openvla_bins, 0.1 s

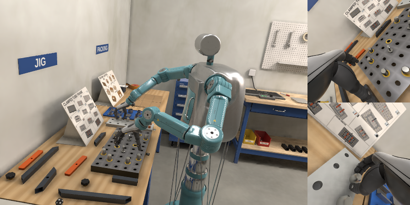R -259 119 1801, -9 95 31, -99 -13 9, 33, tips 15 23 124, 24 71 125, 7 71 125. L -125 214 1149, -10 95 30, 95 18 -25, 96, tips 15 12 123, 21 -106 124, 4 -106 125. Base. Camera 733, 10 -95 -30

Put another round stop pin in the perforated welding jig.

128 128 128 128 128 128 81 128 130 128 128 127 128 128 126 128 128 128 128 128 128 128 255 128 128 128 128 128 128 128 128 128 128 128 128
